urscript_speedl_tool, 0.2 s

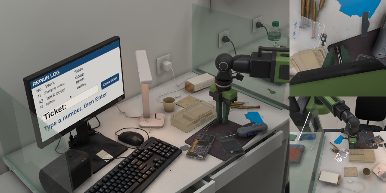R 270 993 1542, 0 100 0, 65 0 -76, 22. Camera 1010, -3 49 87, 100 5 0

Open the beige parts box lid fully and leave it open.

speedl(in_tool([0.000, 0.000, -0.044, 0.00, 0.00, 0.00]), a=5)
rq_move(205)
